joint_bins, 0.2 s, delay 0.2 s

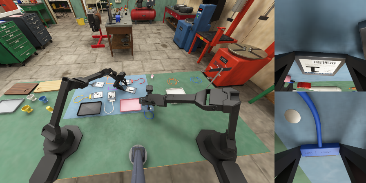R joints 62 29 93 -30 49 80, 361 -71 817, 44 1 -90, -1 100 0, 46. L joints 22 49 61 43 71 -99, 530 134 820, -18 -63 -76, 96 -27 0, 63. Camera -82 2 1466, 66 2 -75, 3 -100 0

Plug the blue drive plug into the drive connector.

128 127 128 130 129 126 157 128 128 128 128 129 128 243
